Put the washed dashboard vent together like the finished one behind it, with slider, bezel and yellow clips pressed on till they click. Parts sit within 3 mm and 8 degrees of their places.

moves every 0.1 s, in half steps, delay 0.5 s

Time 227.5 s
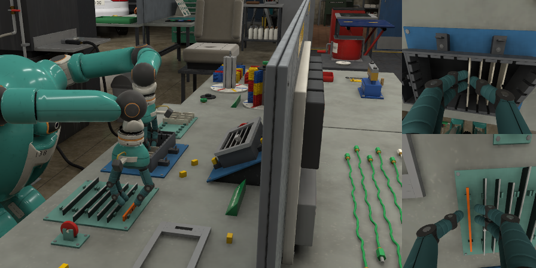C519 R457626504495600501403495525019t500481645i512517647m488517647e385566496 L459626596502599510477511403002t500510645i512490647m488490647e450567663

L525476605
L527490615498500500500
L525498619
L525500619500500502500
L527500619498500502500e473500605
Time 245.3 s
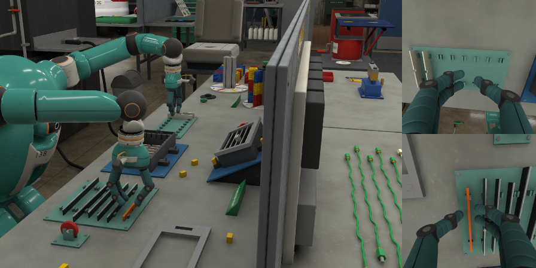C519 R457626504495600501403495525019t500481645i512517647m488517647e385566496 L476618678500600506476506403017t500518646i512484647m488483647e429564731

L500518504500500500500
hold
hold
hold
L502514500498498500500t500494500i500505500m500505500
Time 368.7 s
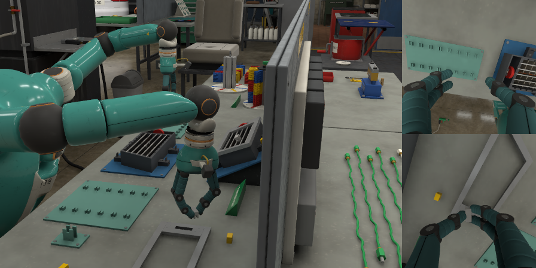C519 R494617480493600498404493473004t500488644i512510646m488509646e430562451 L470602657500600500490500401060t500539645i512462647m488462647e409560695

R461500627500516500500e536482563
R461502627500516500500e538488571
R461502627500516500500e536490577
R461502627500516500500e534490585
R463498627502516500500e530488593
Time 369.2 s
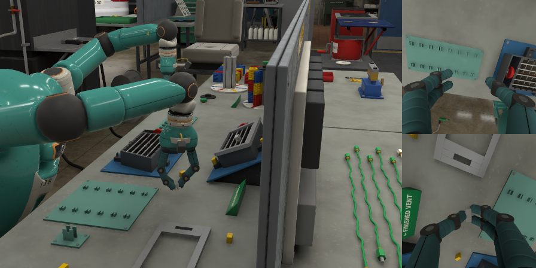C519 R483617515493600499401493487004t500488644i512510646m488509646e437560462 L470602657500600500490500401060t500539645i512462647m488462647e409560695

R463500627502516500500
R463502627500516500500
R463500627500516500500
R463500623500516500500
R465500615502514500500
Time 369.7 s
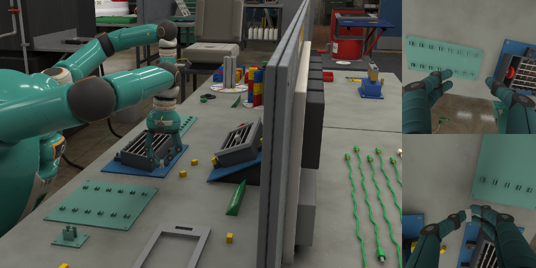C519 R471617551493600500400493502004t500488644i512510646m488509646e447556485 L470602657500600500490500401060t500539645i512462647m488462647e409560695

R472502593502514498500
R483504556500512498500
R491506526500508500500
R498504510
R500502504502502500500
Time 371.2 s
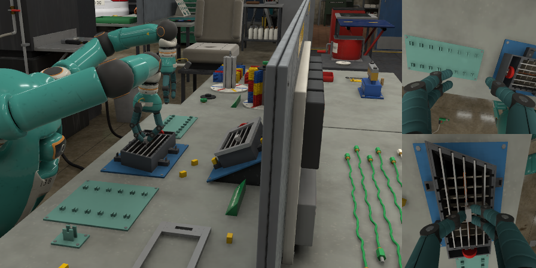C519 R457618597491600503403491523004t500488644i512510646m488509646e448557522 L470602657500600500490500401060t500539645i512462647m488462647e409560695

hold
hold
R500502500t500524487i500479489m500479489
R500504500t500511495i500490496m500490496
Rt500499500i500501500m500501500
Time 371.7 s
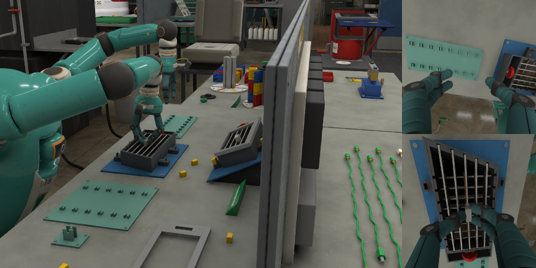C519 R457620597491600503403490523004t500488644i512510646m488509646e448558522 L470602657500600500490500401060t500539645i512462647m488462647e409560695

Rt500498500i500502500m500502500
R502500500t500497500i500503500m500503500
R502496500t500496500i500504500m500504500
R500484500t500490501i500509500m500510500
R498474500t500489501m500510500
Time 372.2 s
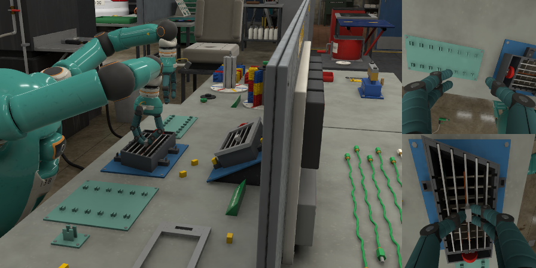C519 R457621597491600503403490523005t500487644i512510646m488510646e448558522 L470602657500600500490500401060t500539645i512462647m488462647e409560695

R480478504500502498500t500494501m500507500
R466490507500502496500t500499501
R474508507500502496500
R490522502
R498528500
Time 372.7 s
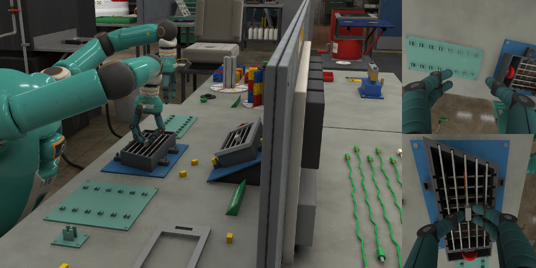C519 R457618597491600503403490523019t500480644i512517646m488517646e448556522 L470602657500600500490500401060t500539645i512462647m488462647e409560695

R498534500
R496534500
Rt500496503
R494532500500498506500
Rt500495504
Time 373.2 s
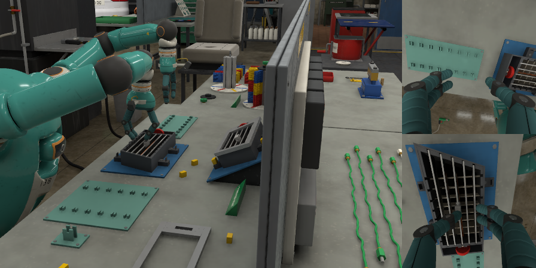C519 R453617598494600503403494525025t500479644i512521646m488522646e447554522 L470602657500600500490500401060t500539645i512462647m488462647e409560695

R494528500t500488504i500506500m500505500
R494512502t500476504i500515501m500514501
R494494500t500464502i500522500m500521500
R500488492t500454498i500526500m500526500
R507486478500500502500t500467497i500527500m500528500
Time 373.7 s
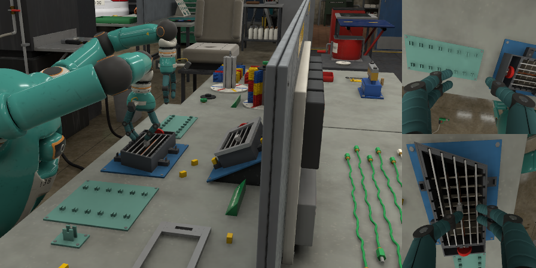C519 R453617598496600504403495525023t500481643i512521646m488522646e447554522 L470602657500600500490500401060t500539645i512462647m488462647e409560695

R511490444t500479498i500527500m500527500
R518496410500500500500t500492502i500520501m500520501e504486414
R525500389i500516499m500515499e501490394
R525500383t500497501m500508499
R525498381498500500500
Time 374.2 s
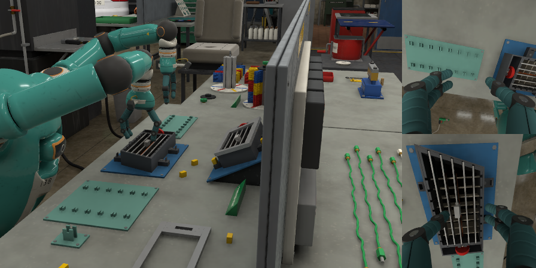C519 R452616597494600503403493524087t500441645i512545647m488545647e447553520 L470602658500600500490500401060t500539645i512462647m488462647e409560695

R525498383498500498500
R525500383
R525500383
R525500383498500500500
R525500385498500498500
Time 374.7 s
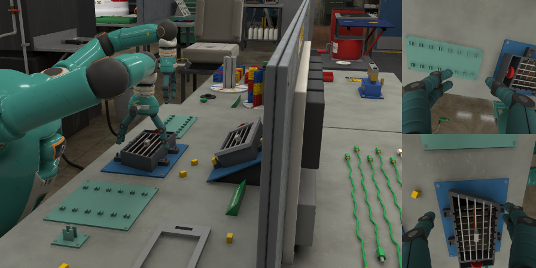C519 R458615570495600503403494524126t500426646i512573647m488573647e447552493 L470602657500600500490500401060t500539645i512462647m488462647e409560695

R525500383e452506421
R525500383e448504427
R525500385498500498500
R525502385
R527500383
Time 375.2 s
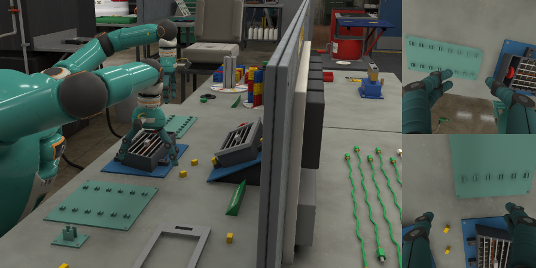C519 R466615538496600502403496524126t500425646i512574647m488573647e438555465 L470602657500600500490500401060t500539645i512462647m488462647e409560695

R527498383
R525500383498500498500
R525502383
R527506385498500498500e465506475
R525518389498500498500e472506481
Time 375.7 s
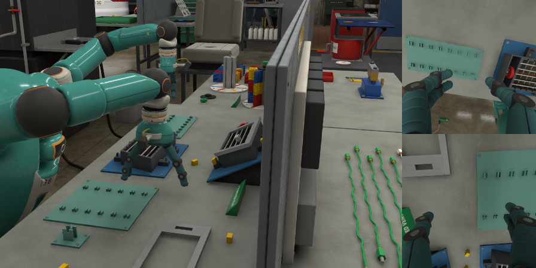C519 R473615505498600501403498524126t500425646i512574647m488573647e424558447 L470602657500600500490500401060t500539645i512462647m488462647e409560695

R520542406
R516562428498500498500
R509558460
R504538486
R500518500500500498500
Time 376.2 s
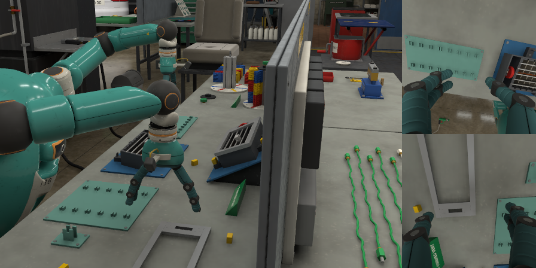C519 R481616473499600501403499524126t500425646i512574647m488573647e414560439 L470602657500600500490500401060t500539645i512462647m488462647e409560695

hold
hold
hold
R506504498500500498500
R510510494
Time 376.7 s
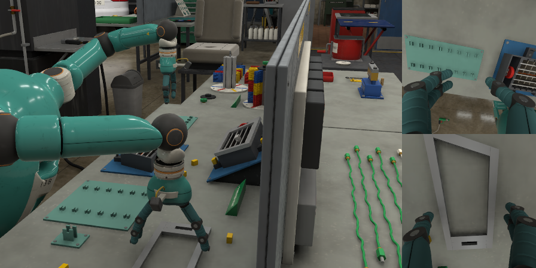C519 R484628460500600500403500524126t500425646i512574647m488573647e412565437 L470602657500600500490500401060t500539645i512462647m488462647e409560695

hold
hold
hold
R500510500t500504500i500496500m500496500
R500518500t500505500i500495500m500495500
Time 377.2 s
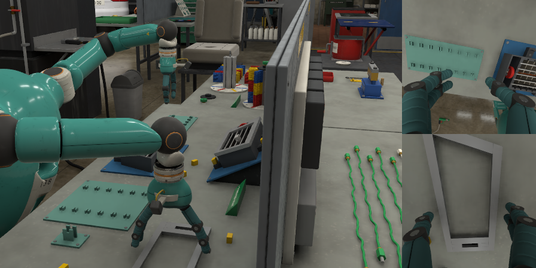C519 R484629459501600500403501524126t500425646i512574647m488573647e413565437 L470602657500600500490500401060t500539645i512462647m488462647e409560695

R500516500i500495500m500495500
R500508500t500504500i500496500m500496500
Rt500504500i500495500m500495500
Ri500495500
Rt500499500i500501500m500501500
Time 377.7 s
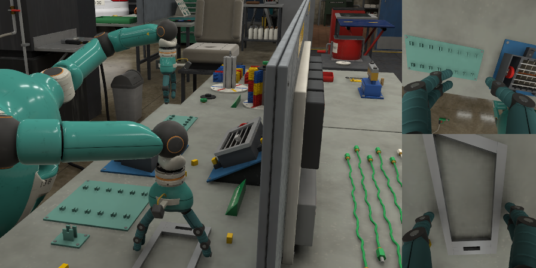C519 R485632459501600500403501524125t500428646i512570647m488570647e413566437 L470602657500600500490500401060t500539645i512462647m488462647e409560695

Rt500517504i500488503m500488503
Rt500536503i500474503m500473503
R500498500t500550500i500461502m500461502
R500488500t500549499m500461501
R500470502t500549497i500460500m500460500
R498438514
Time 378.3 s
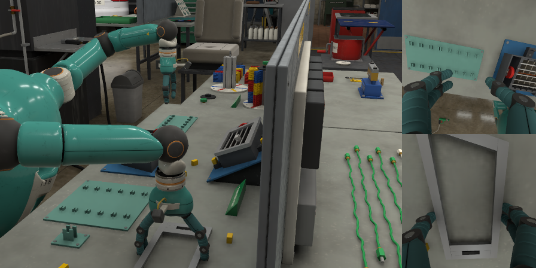C519 R485633459501600500403501524118t500431645i512566647m488566647e413566437 L470602657500600500490500401060t500539645i512462647m488462647e409560695

R495412532
R488420568e508468514
R484444602e520472520
R481472620e531480527
R479492626
